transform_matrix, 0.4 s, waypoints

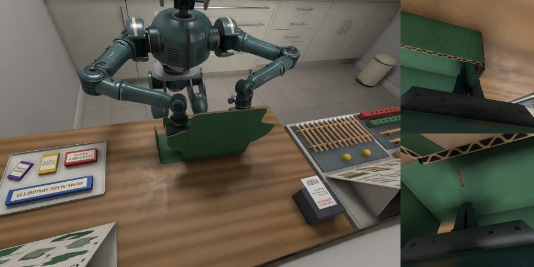R 493 -104 17, 31 -1 -95, 4 100 0, 3. L 482 176 40, 43 -3 -90, 5 100 -1, 10. Base. Camera 957 -220 712, -59 25 -77, 27 96 10
right matrix: -0.949 0.036 0.313 0.493 0.035 0.999 -0.009 -0.104 -0.313 0.003 -0.950 0.017; gripper: 0.003
left matrix: -0.900 0.047 0.434 0.482 0.040 0.999 -0.026 0.176 -0.435 -0.007 -0.901 0.040; gripper: 0.010
base: 0.000 0.000 0.000

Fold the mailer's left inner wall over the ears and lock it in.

right matrix: -0.947 0.034 0.321 0.494 0.035 0.999 -0.005 -0.104 -0.321 0.007 -0.947 0.006; gripper: 0.000
left matrix: -0.904 0.044 0.426 0.483 0.040 0.999 -0.018 0.175 -0.426 0.000 -0.905 0.015; gripper: 0.009
